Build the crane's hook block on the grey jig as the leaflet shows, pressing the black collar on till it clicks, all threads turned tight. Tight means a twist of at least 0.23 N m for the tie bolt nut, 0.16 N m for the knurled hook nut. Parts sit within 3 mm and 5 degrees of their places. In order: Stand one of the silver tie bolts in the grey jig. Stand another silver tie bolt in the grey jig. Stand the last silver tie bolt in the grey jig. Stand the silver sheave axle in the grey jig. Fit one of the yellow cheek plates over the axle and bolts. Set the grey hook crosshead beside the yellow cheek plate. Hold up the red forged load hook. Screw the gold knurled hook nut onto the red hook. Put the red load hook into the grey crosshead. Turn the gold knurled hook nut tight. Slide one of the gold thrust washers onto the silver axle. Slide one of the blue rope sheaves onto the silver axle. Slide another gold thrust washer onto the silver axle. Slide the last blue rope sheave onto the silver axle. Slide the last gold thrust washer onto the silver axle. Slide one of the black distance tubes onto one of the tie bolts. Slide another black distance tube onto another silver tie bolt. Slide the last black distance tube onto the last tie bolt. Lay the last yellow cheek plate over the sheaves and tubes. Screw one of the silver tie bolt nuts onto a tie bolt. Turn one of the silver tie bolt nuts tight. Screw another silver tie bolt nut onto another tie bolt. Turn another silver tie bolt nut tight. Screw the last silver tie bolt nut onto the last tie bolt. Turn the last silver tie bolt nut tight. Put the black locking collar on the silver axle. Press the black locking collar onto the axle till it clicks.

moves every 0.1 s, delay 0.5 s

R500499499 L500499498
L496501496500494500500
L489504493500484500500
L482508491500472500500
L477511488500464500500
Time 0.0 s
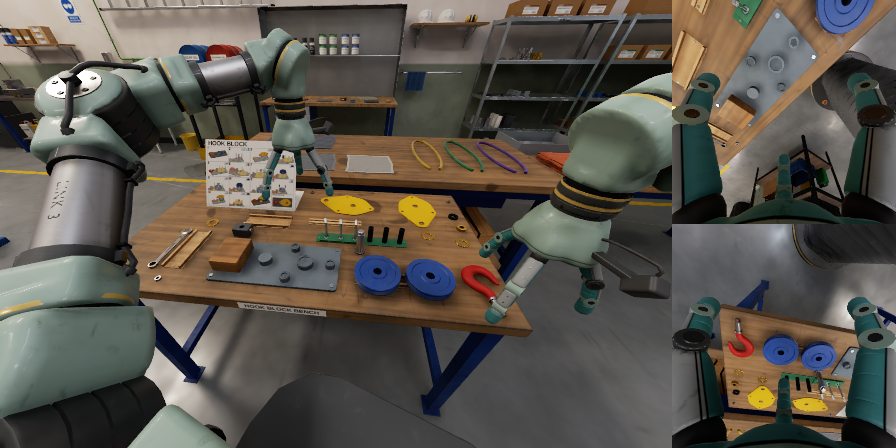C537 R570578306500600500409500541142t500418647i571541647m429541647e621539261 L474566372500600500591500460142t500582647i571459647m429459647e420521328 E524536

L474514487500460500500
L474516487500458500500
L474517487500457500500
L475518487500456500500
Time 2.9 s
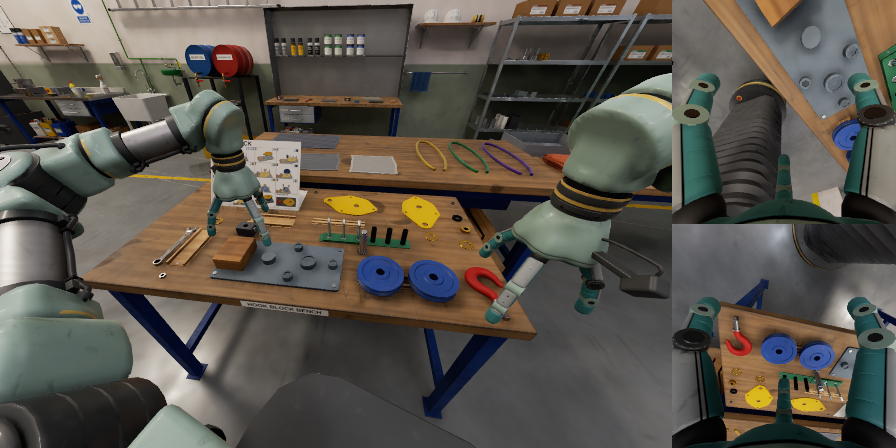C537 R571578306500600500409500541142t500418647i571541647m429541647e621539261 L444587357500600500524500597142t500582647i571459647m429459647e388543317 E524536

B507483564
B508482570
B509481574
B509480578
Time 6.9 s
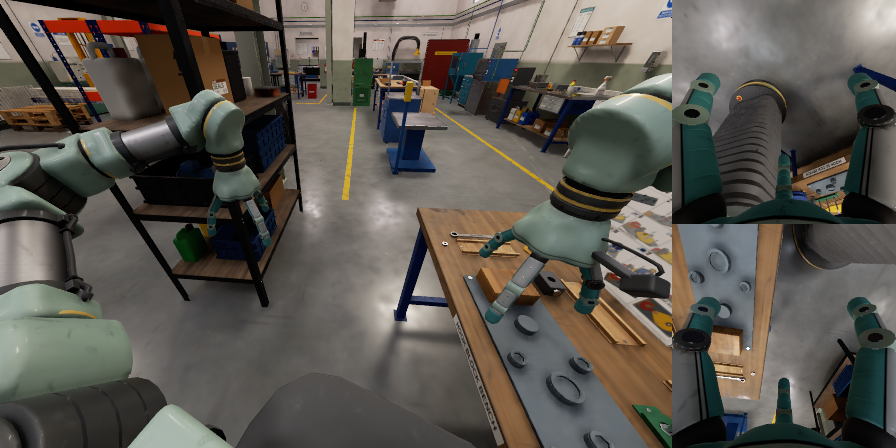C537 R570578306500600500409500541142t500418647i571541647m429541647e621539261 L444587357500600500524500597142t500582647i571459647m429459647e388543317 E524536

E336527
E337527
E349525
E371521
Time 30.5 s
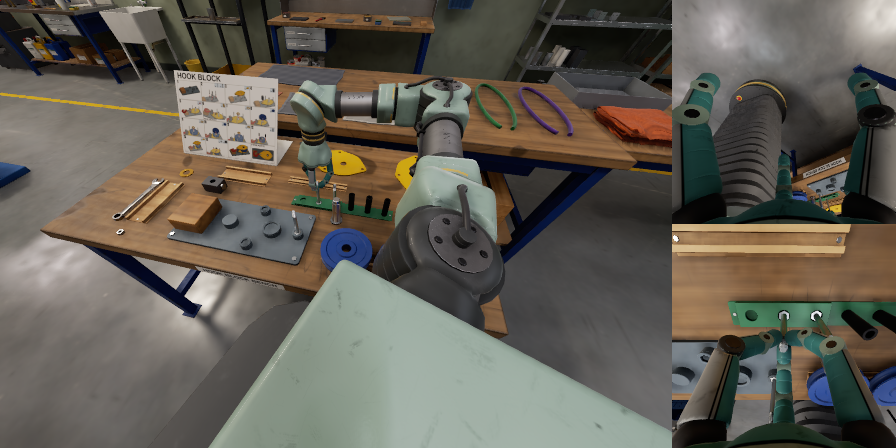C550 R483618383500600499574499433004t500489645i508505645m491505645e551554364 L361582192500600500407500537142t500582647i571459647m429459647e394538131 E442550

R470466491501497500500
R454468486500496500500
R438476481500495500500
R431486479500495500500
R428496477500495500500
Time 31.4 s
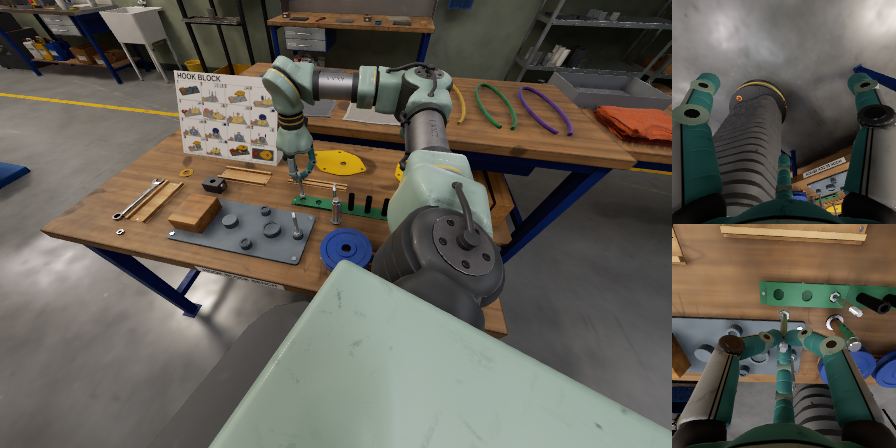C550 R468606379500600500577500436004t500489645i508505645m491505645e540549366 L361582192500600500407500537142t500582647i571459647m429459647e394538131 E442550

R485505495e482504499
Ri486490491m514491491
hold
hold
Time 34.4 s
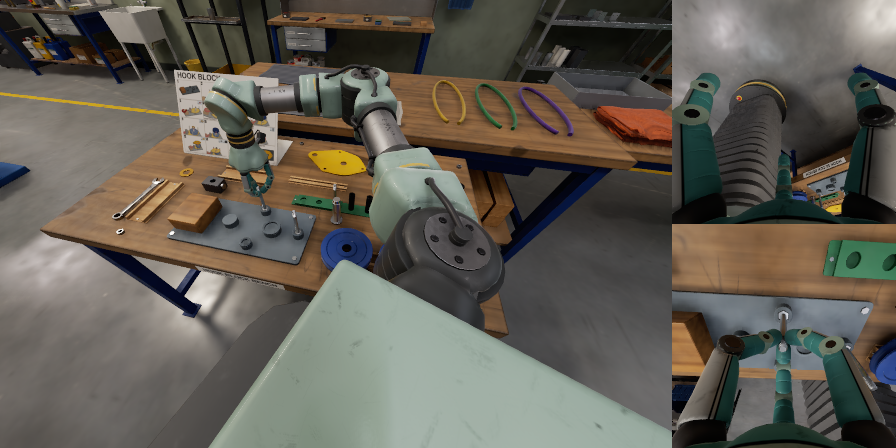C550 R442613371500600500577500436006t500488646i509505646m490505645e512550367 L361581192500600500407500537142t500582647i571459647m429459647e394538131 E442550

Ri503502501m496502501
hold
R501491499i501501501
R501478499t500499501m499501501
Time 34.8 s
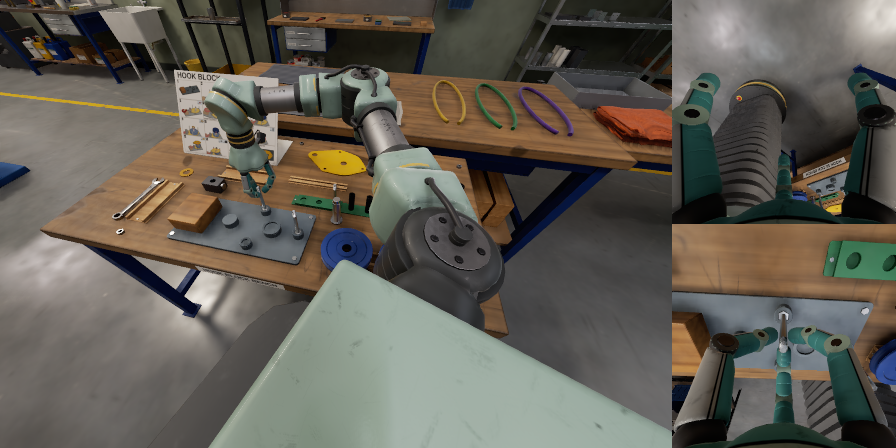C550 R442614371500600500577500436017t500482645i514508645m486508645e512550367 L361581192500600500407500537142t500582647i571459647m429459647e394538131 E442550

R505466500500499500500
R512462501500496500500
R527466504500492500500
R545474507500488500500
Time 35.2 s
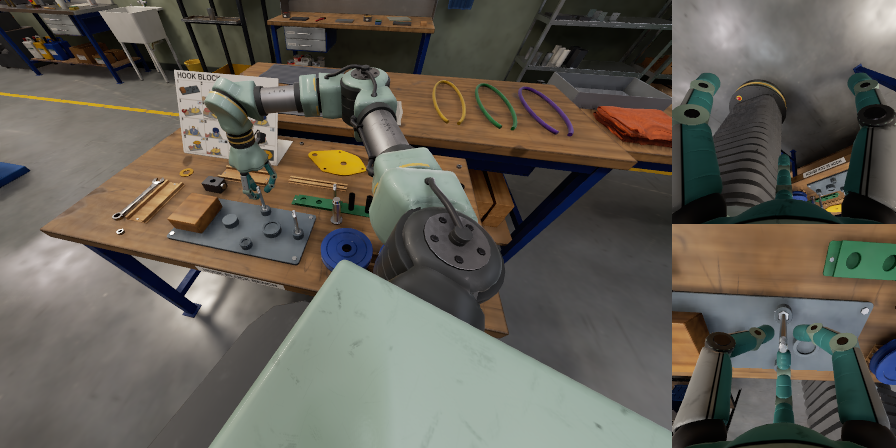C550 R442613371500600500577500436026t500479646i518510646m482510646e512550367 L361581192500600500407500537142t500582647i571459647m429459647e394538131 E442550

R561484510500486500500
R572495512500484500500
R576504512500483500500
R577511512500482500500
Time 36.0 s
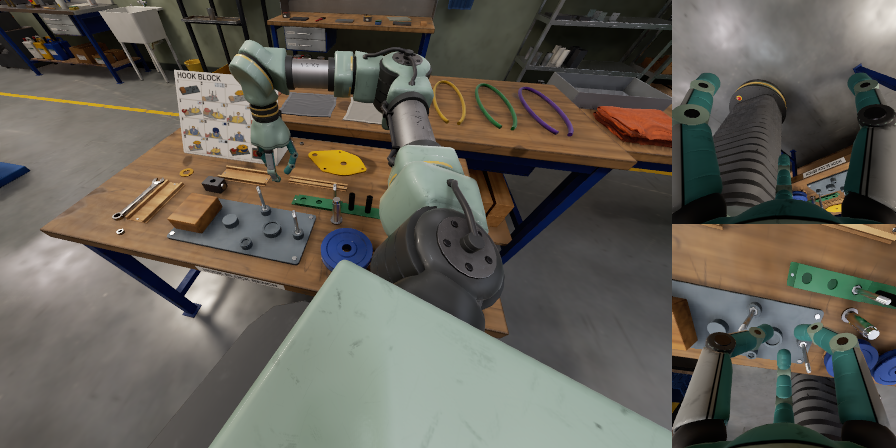C550 R461600374499600500587500450028t500478647i519511647m481511647e529544367 L361581192500600500407500537142t500582647i571459647m429459647e394538131 E442550

R540516505500490500500
hold
R510503501
hold
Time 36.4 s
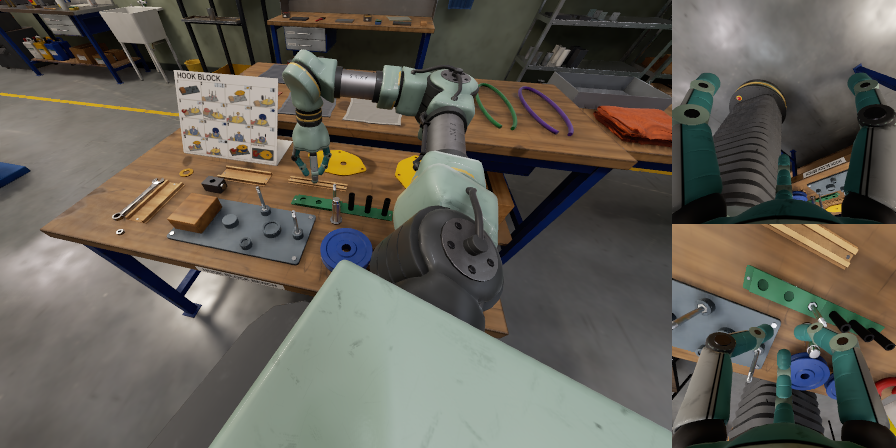C550 R484605378499600500595501468028t500478647i519511647m481511647e551550364 L361581192500600500407500537142t500582647i571459647m429459647e394538131 E442550

hold
hold
R501509498
R500518497
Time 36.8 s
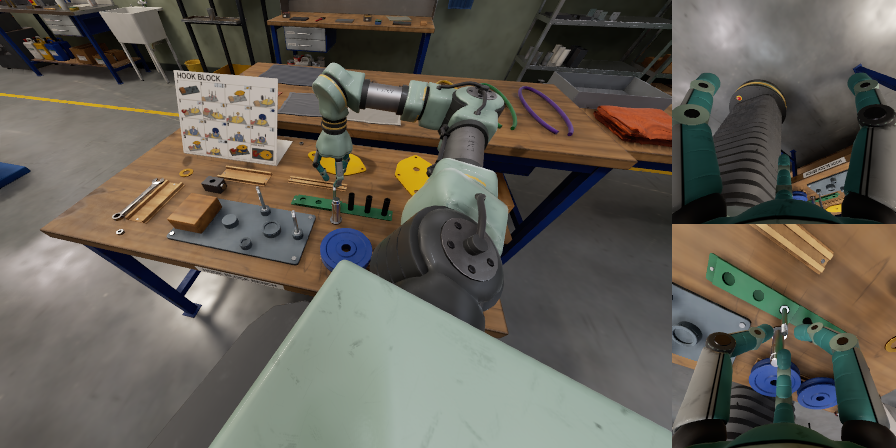C550 R496610380499600500598501478028t500478647i519511647m481511647e563555359 L361581192500600500407500537142t500582647i571459647m429459647e393538131 E442550

R500524497
R500522498
R500515499
hold
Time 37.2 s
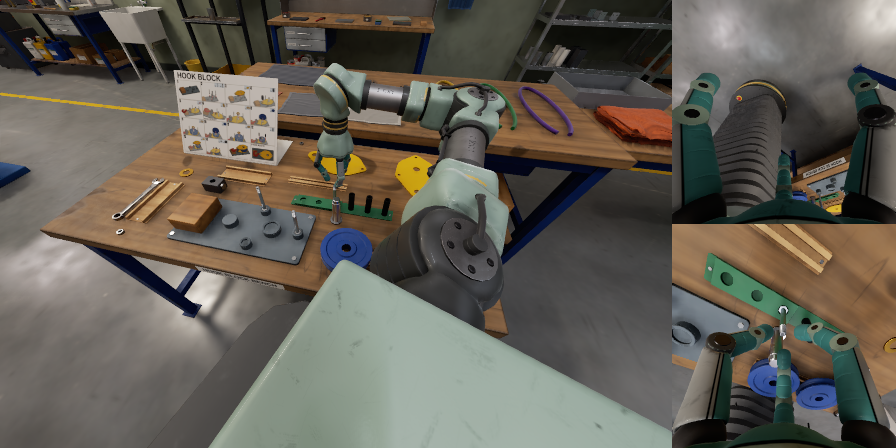C550 R497610381500600500598500478028t500478647i519511647m481511647e564555358 L361581192500600500407500537142t500582647i571459647m429459647e394538131 E442550

hold
Rt500505500i496498500m504498500
Rt500512500i490494500m510494500
Rt500505498i494497498m506497498
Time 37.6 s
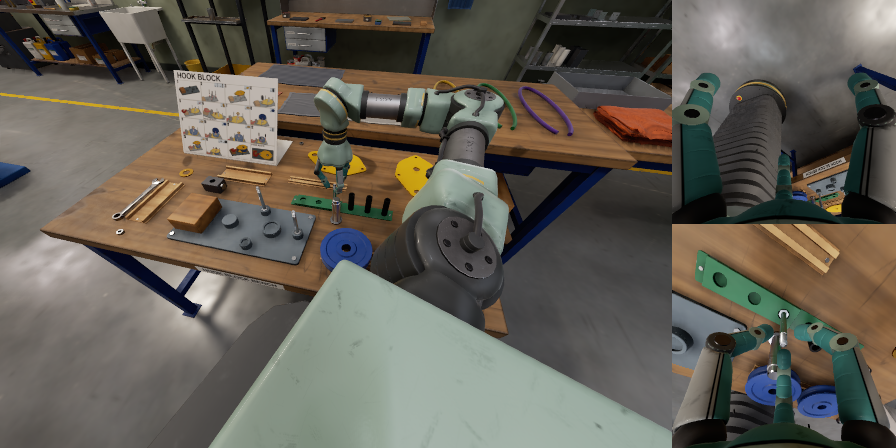C550 R497617380500600500598500478028t500478647i519511647m481511647e564556358 L361581192500600500407500537142t500582647i571459647m429459647e394538131 E442550

Rt500503499i497498499m503498499
R501498499t500502499i498499499m502499499
Rt500509497i491495496m509495496
Rt500501501i499499501m501499501
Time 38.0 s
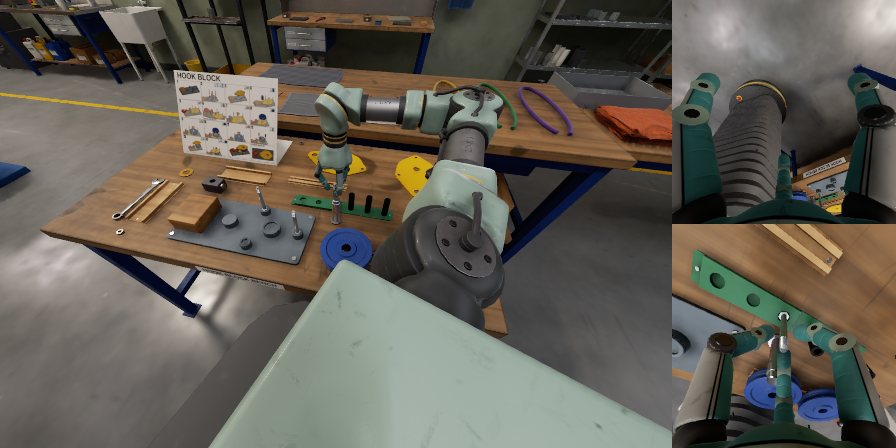C550 R497618380500600500598500478024t500480647i517510647m482510647e564556358 L361581192500600500407500537142t500582647i571459647m429459647e394538131 E442550

Rt500499500i500499500m500499500
Rt500505497i493496496m507496496
Rt500511494i486492491m514492491
Rt500513493i484491489m516491489
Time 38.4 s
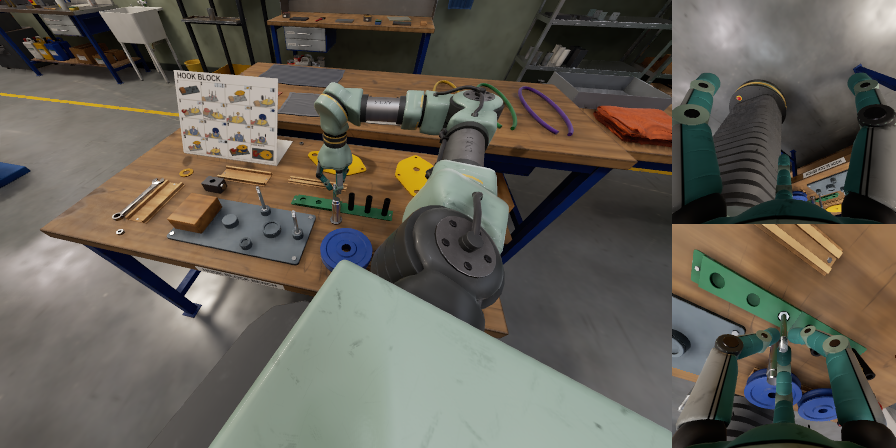C550 R497618380500600500598500478011t500487646i511507646m488507646e564556358 L361581192500600500407500537142t500582647i571459647m429459647e394538131 E442550

Rt500511494i485492490
Rm515492490
Ri486492491
hold
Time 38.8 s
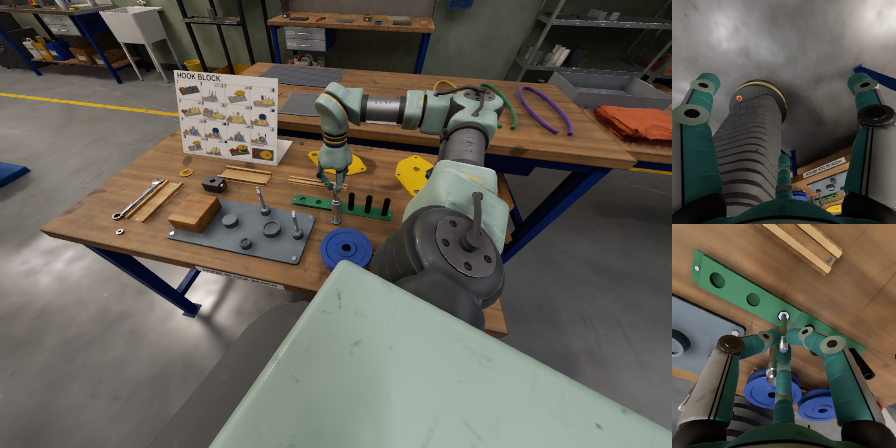C550 R497618380500600500598500478006t500489645i509505645m490505645e564556358 L361581192500600500407500537142t500582647i571459647m429459647e394538131 E442550

hold
R501494499
R500489499
R497481497
R492476494
R480473485500501500500
R467472477500502499500
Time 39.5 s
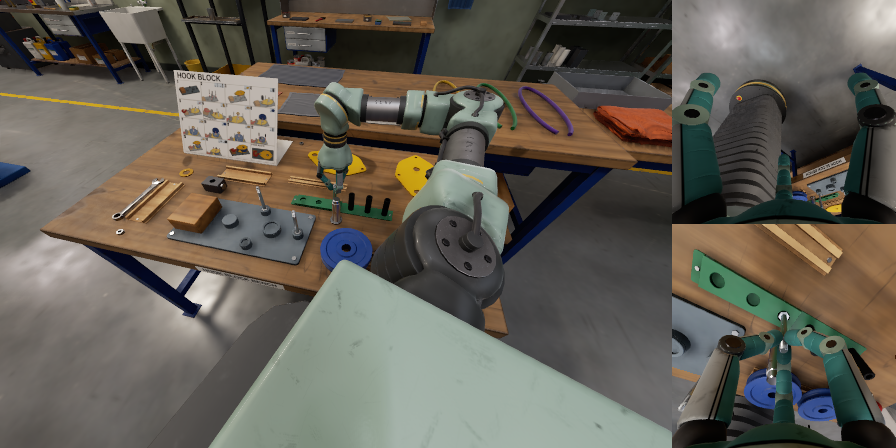C550 R497618380500600500598500478004t500490645i508504644m491505645e564556358 L361581192500600500407500537142t500582647i571459647m429459647e394538131 E442550

R454476468500503499500i486493491m514491491e459481516
R445480463500503500500e451477517
R441486459500503500500e445477516
R439490458500503500500e439481515
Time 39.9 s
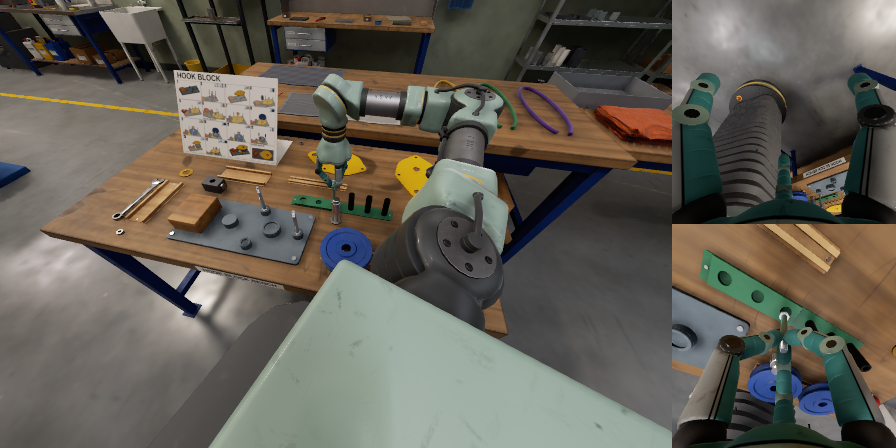C550 R495613379499600500598501478004t500490645i509504644m491505645e563556359 L361581192500600500407500537142t500582647i571459647m429459647e394538131 E442550

R439495458500504500500e434484512
R438497458
R439501458499504501500
R439503458
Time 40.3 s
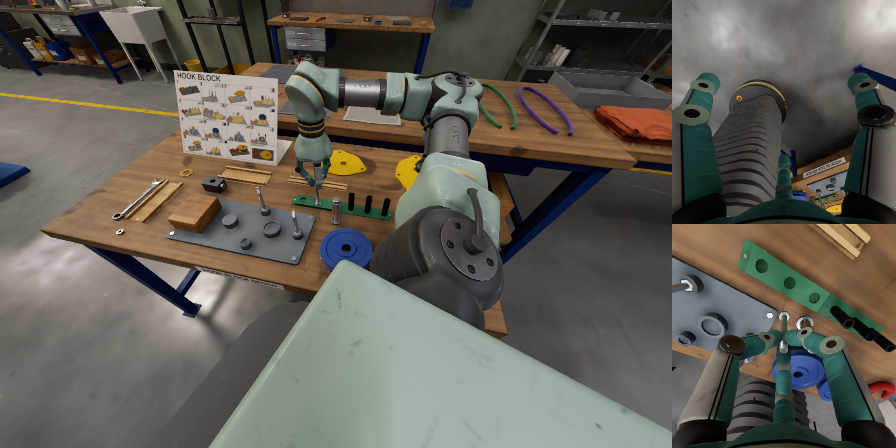C550 R481606370500600500597500475004t500490645i508505644m491505645e553551363 L361581192500600500407500537142t500582647i571459647m429459647e394538131 E442550

R440506458499504501500
R442508460500503501500
R450510465500503500500
R460509472
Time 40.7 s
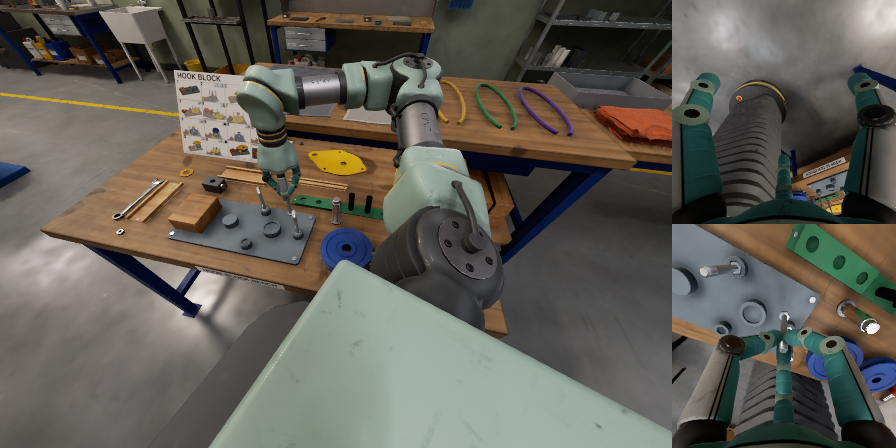C550 R462605357501600500596500472004t500490645i508505644m491505645e534545367 L361581192500600500407500537142t500582647i571459647m429459647e394538131 E442550

R475507482
R488503491500501501500
hold
hold
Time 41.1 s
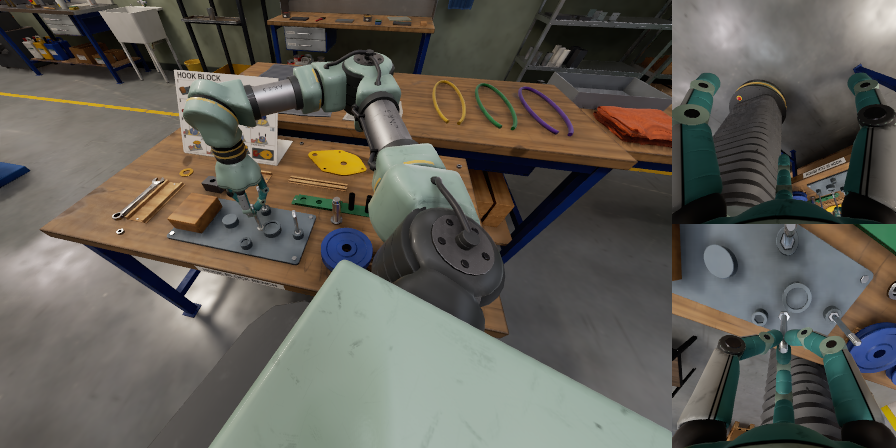C550 R443607344500600500595500468004t500490645i508505644m491505645e513544367 L361581192500600500407500537142t500582647i571459647m429459647e394538131 E442550

hold
hold
hold
R501499500500497501500
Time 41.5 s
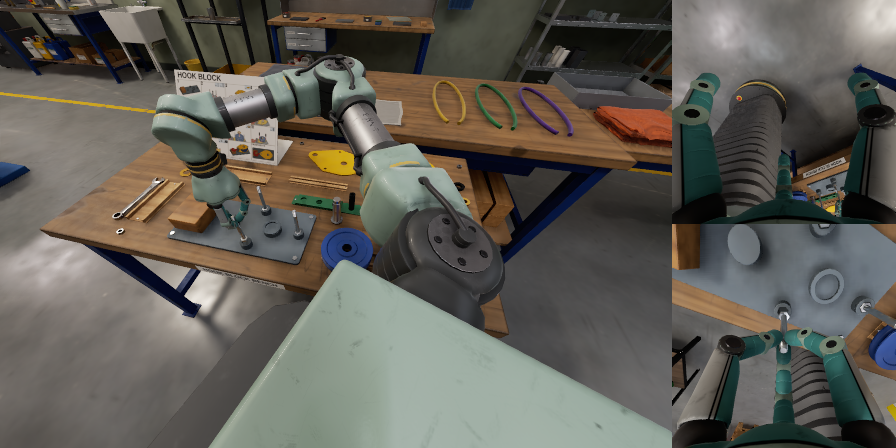C550 R435609338500600500594499467004t500490645i508505644m491505645e500545365 L362581192500600500407500537142t500582647i571459647m429459647e395538131 E442550

R501501500501494501500
R501503501501492501500
R501505501501492501500
R501508500
R501510500
R502508500
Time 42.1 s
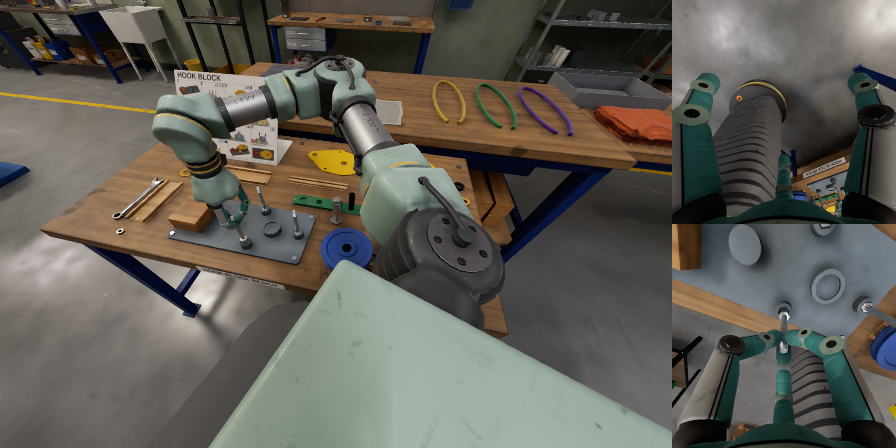C550 R435609338500600500594500467004t500490645i508505644m491505645e500545365 L361581192500600500407500537142t500582647i571459647m429459647e394538131 E442550

R502505500
hold
hold
hold
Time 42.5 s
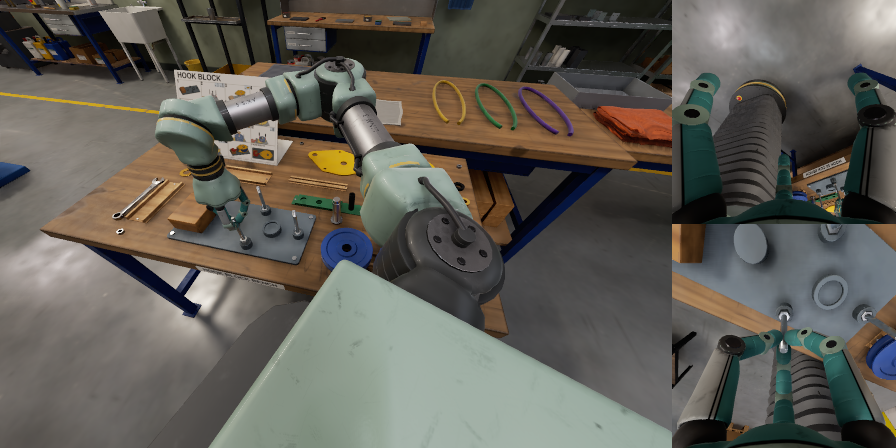C550 R434611339499600501597501475004t500490645i508505644m491505645e500546365 L361581192500600500407500537142t500582647i571459647m429459647e394538131 E442550

hold
Rt500506497i493496496m507495496
Rt500499500i499500500m501500500
Rt500498500i501501500m499501500
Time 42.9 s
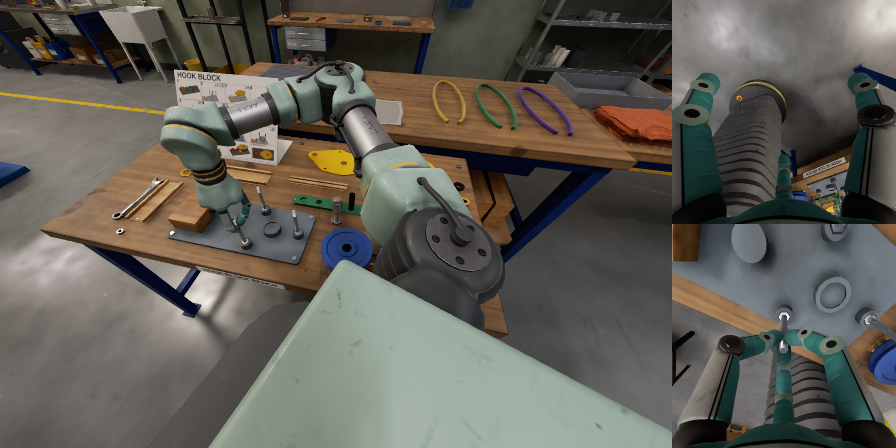C550 R435613339499600501597502475004t500490645i508505644m491505645e500547365 L361581192500600500407500537142t500582647i571459647m429459647e394538131 E442550

Rt500497500i502501500m498501500
Rt500497500i503502500m497502500
Rt500494500i507504500m494504500
Rt500494501i507504501m494504501
Rt500495501m495503501
Rt500497501i503502501m497502501
Rt500498501m498501501
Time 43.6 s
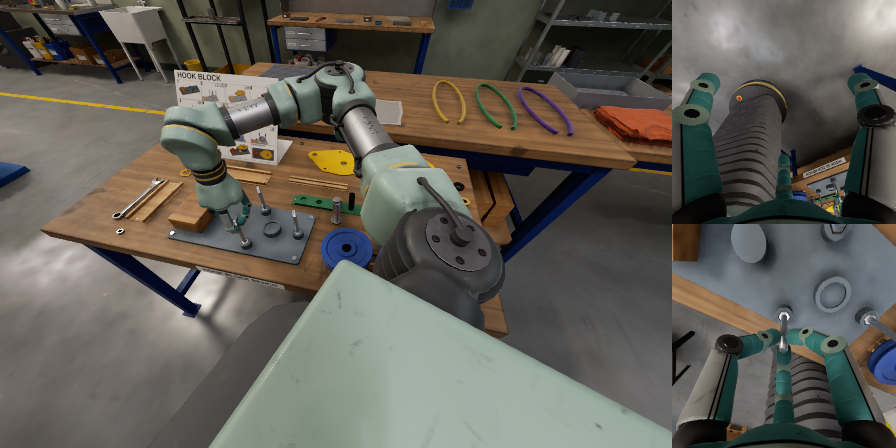C550 R435613339499600501597502475009t500487645i510506645m489506645e500547365 L361581192500600500407500537142t500582647i571459647m429459647e394538131 E442550

R501492500i502501501
R501480500
R503470501500499500500t500491500i508505500m492504500
R506467502i508505500
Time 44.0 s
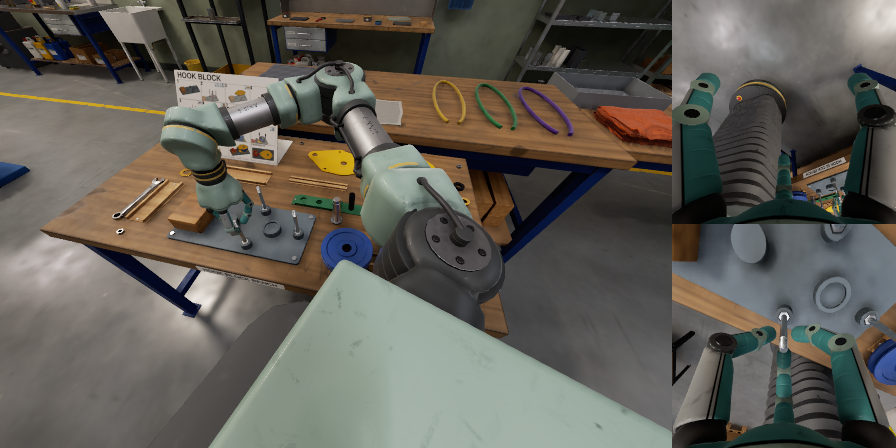C550 R435613339499600501597502475023t500480646i517509646m483510646e500547365 L361581192500600500407500537142t500582647i571459647m429459647e394538131 E442550

R516469506500497500500m493504500
R530473511500496500500m497502500
R545480517500494500500
R557487522499493500500
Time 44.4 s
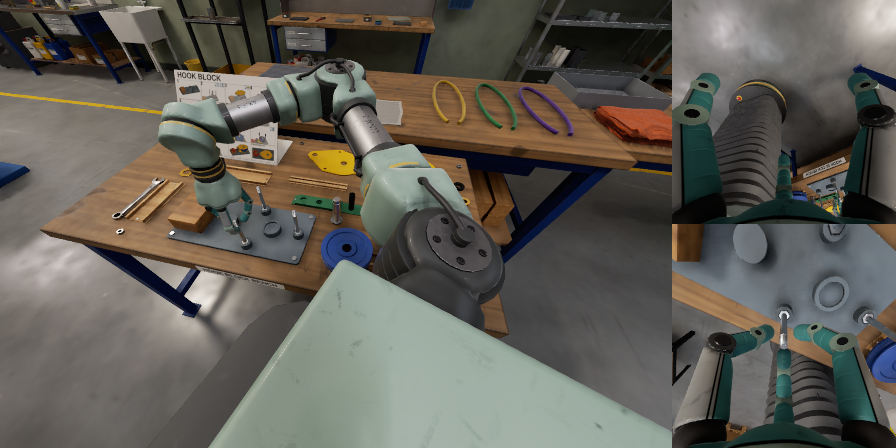C550 R435611339499600501597502475027t500478647i519511647m481511647e501546365 L361581192500600500407500537142t500582647i571459647m429459647e394538131 E442550

R563495525499492500500
R565501526500492499500
R565506526500492499500
R565508526500492499500
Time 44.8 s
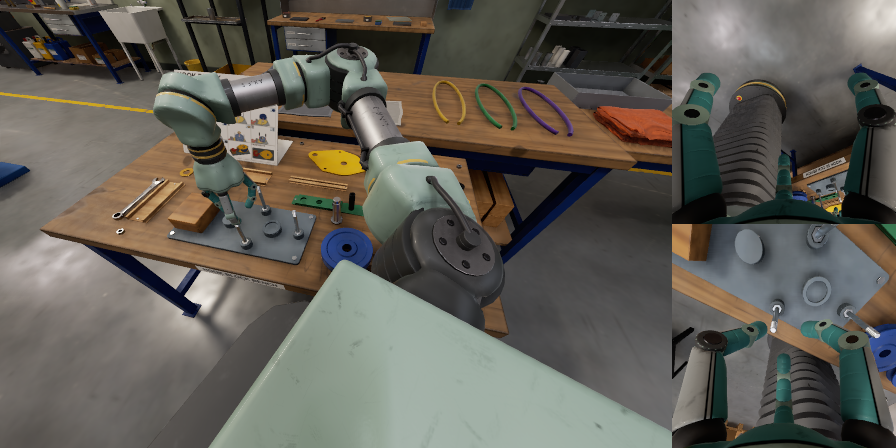C550 R440601341498600501598502478044t500470647i526515647m474515647e505541365 L362581192500600500407500537142t500582647i571459647m429459647e395538131 E442550

R565511525500492499500
R565513525500492499500
R563516524500492499500
R562517524500492499500
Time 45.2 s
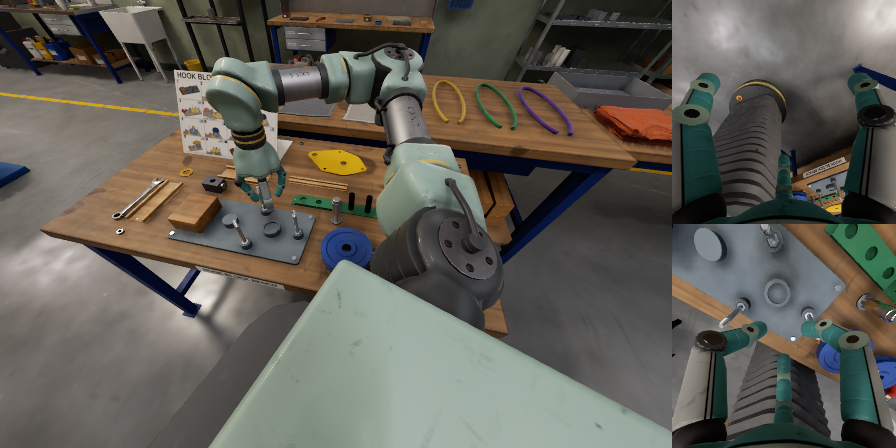C550 R458600349498600500599502487045t500470647i527515647m474515647e525542367 L361581192500600500407500537142t500582647i571459647m429459647e394538131 E442550

R556517521500493499500
R547516518500494499500
R533512512
R519507507
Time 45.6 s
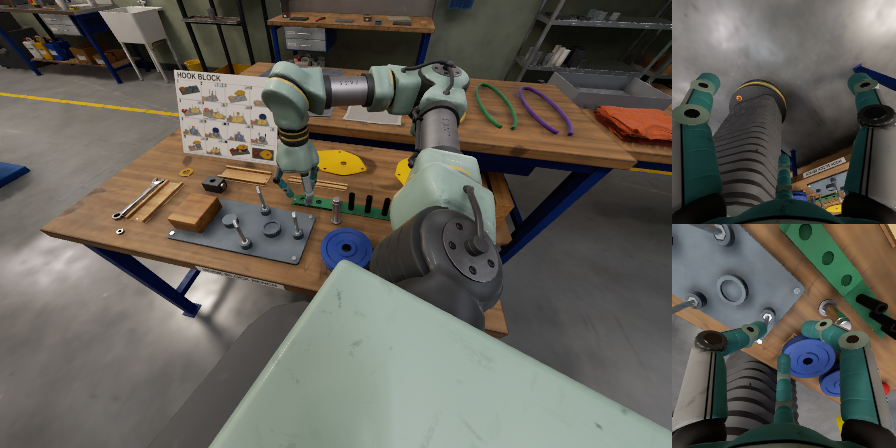C550 R478604357499600500600501495045t500470647i527515647m474515647e546547365 L361581192500600500407500537142t500582647i571459647m429459647e394538131 E442550

R508502503501499500500
hold
hold
hold
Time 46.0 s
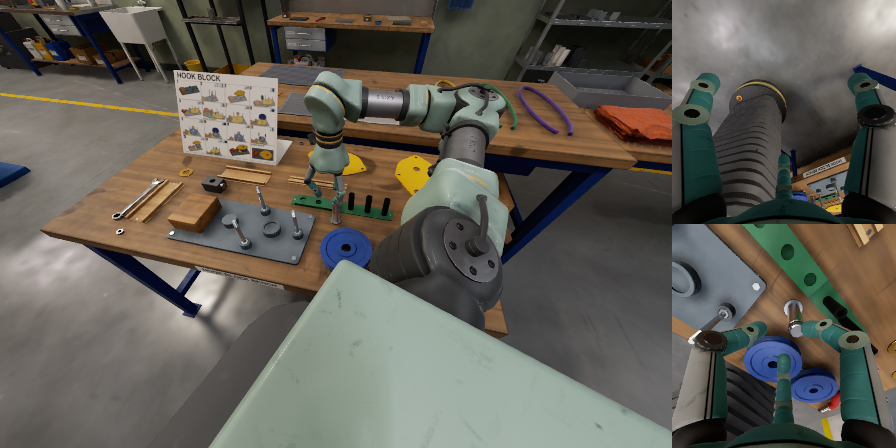C550 R495609364500600499600500503045t500470647i527515647m474515647e564555359 L361581192500600500407500537142t500582647i571459647m429459647e394538131 E442550

R501510498500500500500
R501521498
R501528498
R500525498
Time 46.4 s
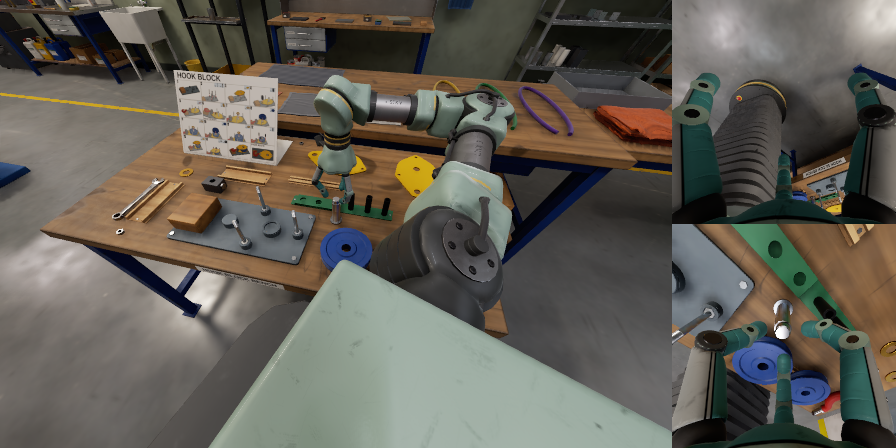C550 R498611365500600500600500504045t500470647i527515647m474515647e568557356 L361581192500600500407500537142t500582647i571459647m429459647e394538131 E442550

R500516499
hold
R501502499
Rt500504500i496498500m504498500
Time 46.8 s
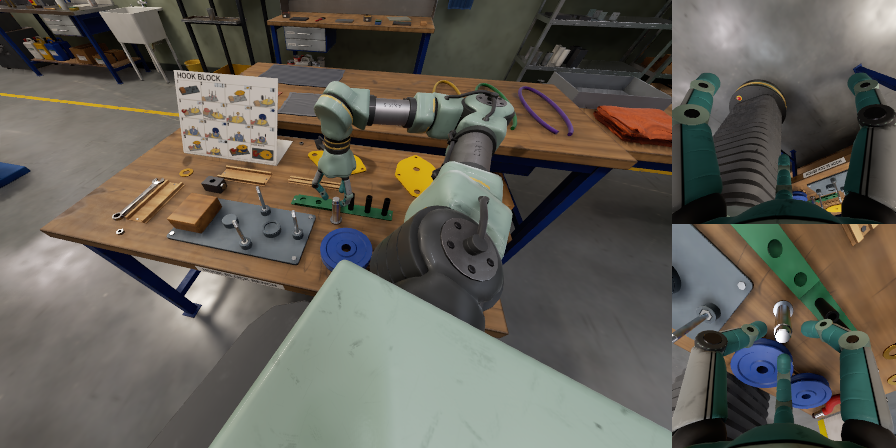C550 R498614365500600500600500504045t500470647i527515647m474515647e568557356 L361581192500600500407500537142t500582647i571459647m429459647e394538132 E442550

Rt500505500
Rt500505500i496498500m504498500
Rt500505500i496497500m504498500
Rt500505500i496497500m504498500
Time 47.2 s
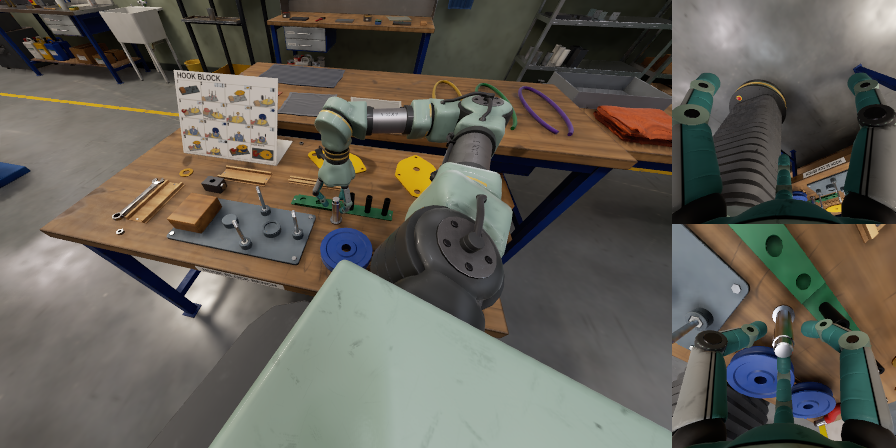C550 R498620365500600500600500504045t500470647i527515647m474515647e568558356 L361581192500600500407500537142t500582647i571459647m429459647e394538131 E442550

Rt500505500i496497500m504497500
Rt500505500i496498500m504497500
Rt500505500i496498500m504497500
Rt500500499i496498500m504498500
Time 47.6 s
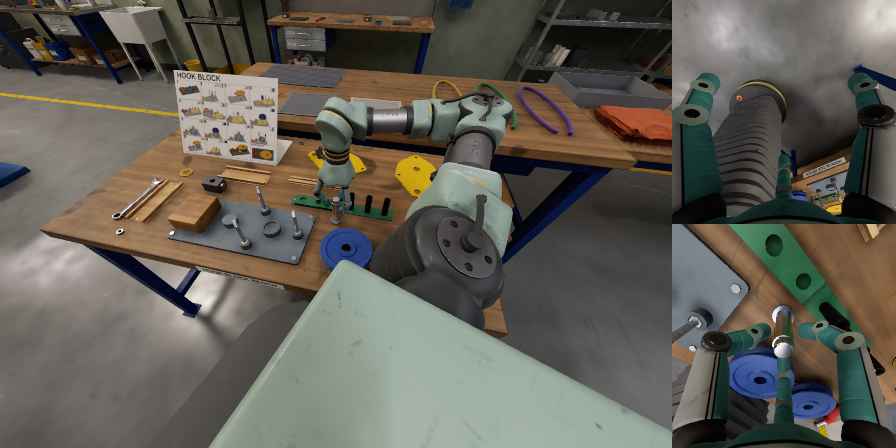C550 R498620365500600500600500504036t500475647i523513647m478513647e568558356 L361581192500600500407500537142t500582647i571459647m429459647e394538131 E442550

Rt500499500i495498500m505498500
Rt500506497i494497497m506497497
Rt500518493i483490490m517490490
Rt500526486i473484480m527485480
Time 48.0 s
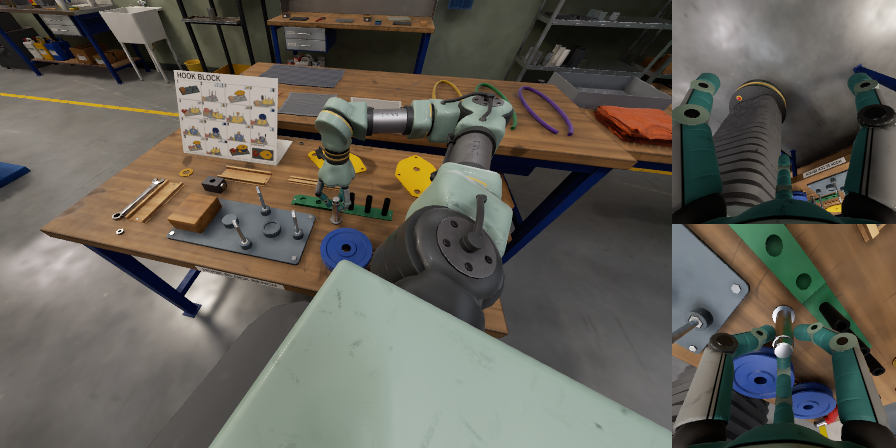C550 R498620365500600500600500504025t500480647i518510647m482510647e568558356 L361581192500600500407500537142t500582647i571459647m429459647e394538131 E442550

Rt500527484i470482476m530483476
Rt500526485m529482477
hold
Ri471481477
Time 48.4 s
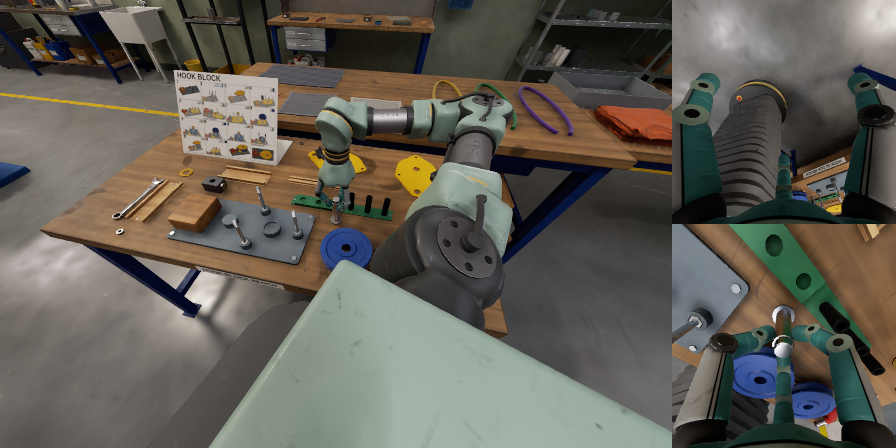C550 R498620365500600500600500504021t500481647i516509647m485508647e568558356 L361581192500600500407500537142t500582647i571459647m429459647e394538131 E442550

hold
hold
hold
hold
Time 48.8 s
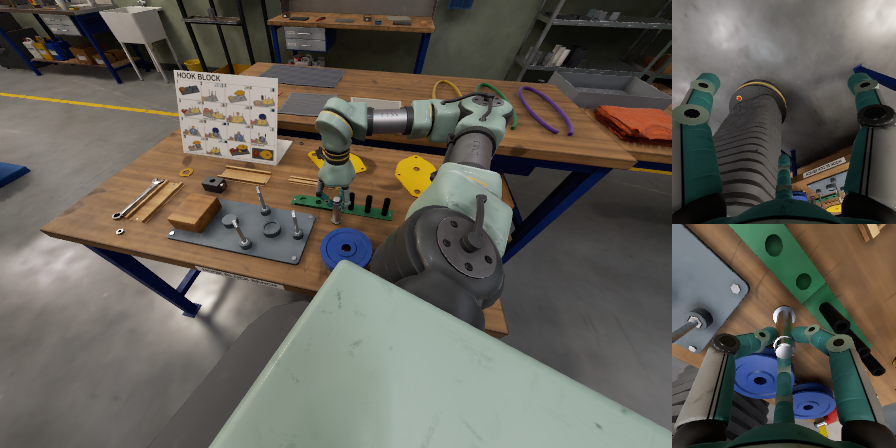C550 R498620365500600500600500504018t500483646i515510646m486508646e568558356 L361581192500600500407500537142t500582647i571459647m429459647e394538131 E442550

R500497499
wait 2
R500493499
R499488499
R493480498500503500500
R485474498500507500500i471480477
R470469497500512500500
R455468496500515500500e455475519
R443473492500517500500e441473523
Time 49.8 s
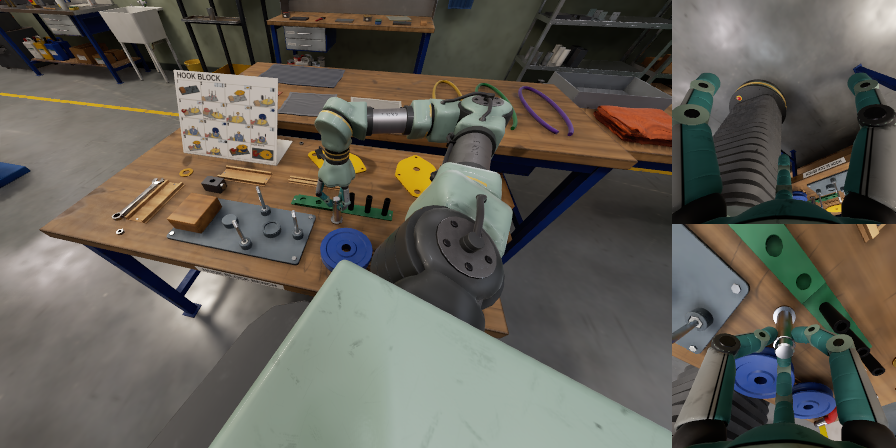C550 R498620365500600500600500504018t500483646i515510646m486508646e568558356 L361581192500600500407500537142t500582647i571459647m429459647e394538131 E442550

R436480489500519500500e436470521
R434487483500519500500e431476518
R434494479500520500500e429481514
R437498475500519500500
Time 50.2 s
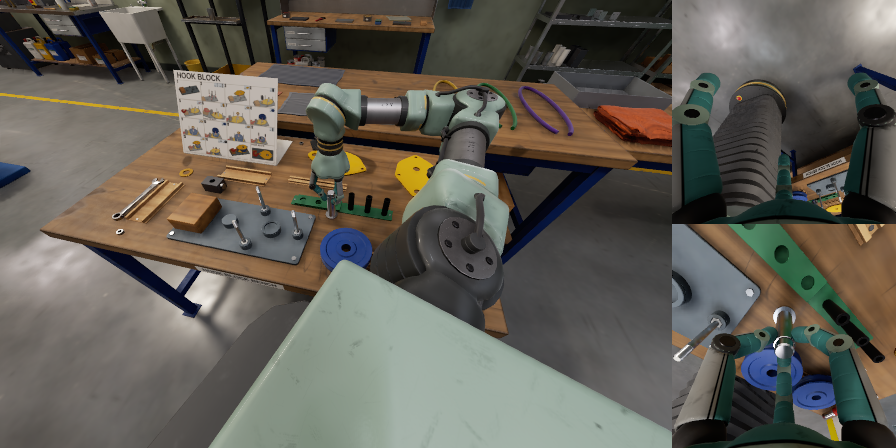C550 R492612364500600500600500496018t500483646i515509646m486508646e564556358 L361581192500600500407500537142t500582647i571459647m429459647e393538131 E442550

R441503474500518501500
R450507476500516501500i472479477m528481478
R461508481500513501500
R477506488
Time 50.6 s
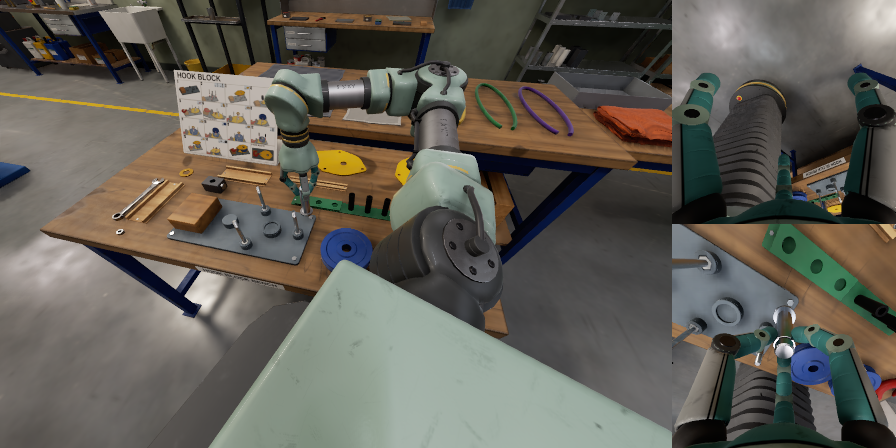C550 R473607361500600500597500477018t500483646i515509646m486508646e546547365 L361582192500600500407500537142t500582647i571459647m429459647e394538131 E442550

R489502494
hold
hold
hold
